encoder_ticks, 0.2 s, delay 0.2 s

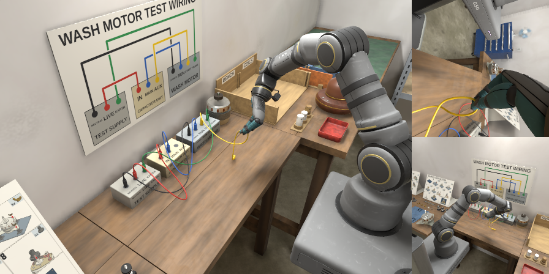R joints 26 40 -9 88 -137 -89 -10, 456 -104 173, 44 35 -83, -63 78 0, 0, tips 11 34 106, 15 41 105, 3 40 106. Torso joints 595. Base. Camera 109 621 742, 46 -66 -60, -83 -56 0
2342,2499,1950,3046,485,1038,1937,0,11,34,106,15,41,105,3,40,106,595,0,0,2048

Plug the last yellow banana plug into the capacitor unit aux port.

2272,2437,1981,3067,438,990,1940,0,14,54,99,16,30,101,4,34,103,595,0,0,2048
